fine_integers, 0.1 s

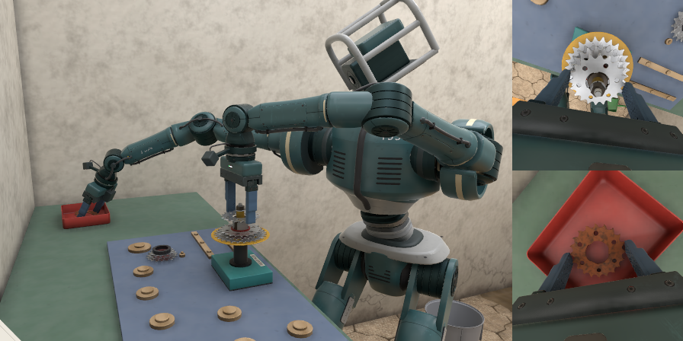R 371 -835 24, 22 -46 -86, -90 -44 1, 82. L 387 -170 161, 0 -1 -100, -36 -93 1, 82. Base. Camera 1084 428 445, -77 -61 -20, -62 78 0
37109,-83518,2440,23660,-14700,6374,8208,38698,-17049,16083,30802,-5708,38,8193,0,0,0

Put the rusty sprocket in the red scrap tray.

37106,-83498,2494,23648,-14670,6397,7158,38686,-17043,15574,30796,-5709,43,7200,7,6,0
